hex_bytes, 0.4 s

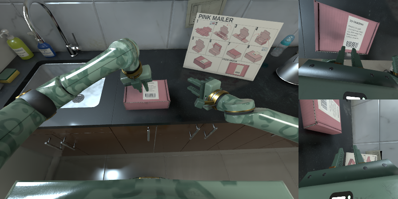R 179 395 363, -43 35 83, -16 -94 31, 30. L -26 422 359, 24 96 15, 97 -24 2, 20. Base. Head 0 54. Camera 1404, 0 81 58, 100 0 0

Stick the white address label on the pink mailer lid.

800800800800800800BA07CC4D855D8099FE87DA2E800800800800800
